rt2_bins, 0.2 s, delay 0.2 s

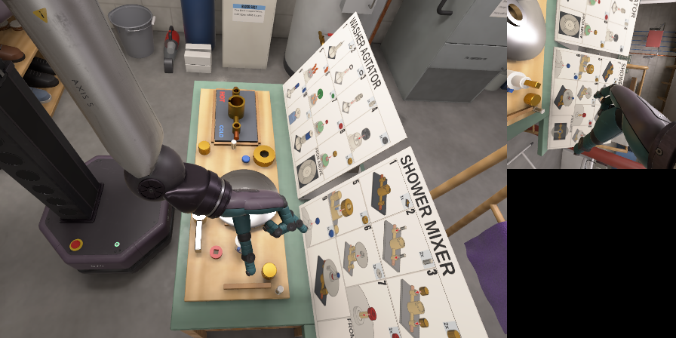R 595 -423 189, 46 -64 -62, 81 59 0, 72, tips 15 -12 123, 15 105 124, 6 43 75, -10 40 66, -21 39 60. Base. Camera 506 -571 668, 10 53 -84, 100 -4 9

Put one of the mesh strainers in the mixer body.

0 130 123 111 128 126 133 115 128 137 130 128 114 129 128 128 128 128 128 128 128 128 128 128 128 128
